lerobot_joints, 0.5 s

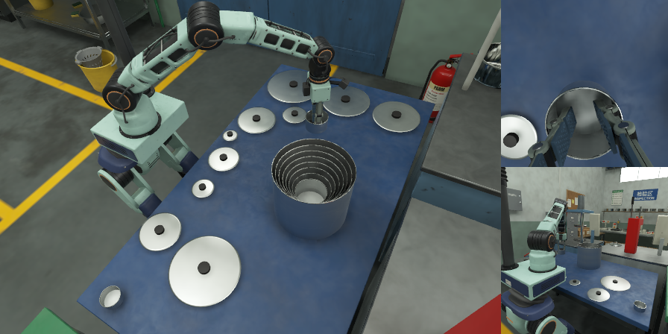R joints -24 52 19 70 -18 60 10, 543 353 123, 2 1 -100, 56 -83 0, 36. Torso joints 329. Base. Camera 866 -506 971, -39 51 -77, 85 51 -9
{"j1.pos": -23.6, "j2.pos": 51.5, "j3.pos": 19.5, "j4.pos": 70.0, "j5.pos": -17.6, "j6.pos": 60.3, "j7.pos": 10.3, "grip.pos": 26, "t1.pos": 329.2, "forward.pos": 0.0, "left.pos": 0.0, "turn_left.pos": 0.0}

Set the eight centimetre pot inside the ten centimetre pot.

{"j1.pos": -15.4, "j2.pos": 43.4, "j3.pos": 20.8, "j4.pos": 69.0, "j5.pos": -15.2, "j6.pos": 69.2, "j7.pos": 9.2, "grip.pos": 26, "t1.pos": 328.6, "forward.pos": 0.0, "left.pos": 0.1, "turn_left.pos": 0.0}
